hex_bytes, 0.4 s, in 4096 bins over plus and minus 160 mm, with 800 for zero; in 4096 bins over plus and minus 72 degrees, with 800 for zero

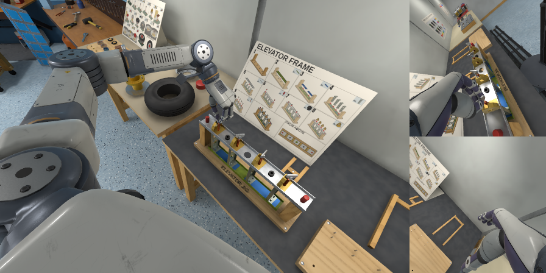R 580 143 -54, 0 100 0, 56 0 83, 96, tips 15 -12 123, 21 106 124, 4 106 125, -13 107 122, -28 104 102. L 53 472 456, 0 100 0, -76 0 65, 0, tips 15 -41 123, 23 -57 125, 5 -54 123, -10 -40 58, -21 -40 53. Base. Camera 700, 0 79 62, 100 0 0

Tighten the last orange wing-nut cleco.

8008008008008008000008008008008008008008008008008008008008008008007FE7FF7FB7FC804D00FFF7F481D8148057F380A8008008007FA7F67F37FF7FD7F4800800800
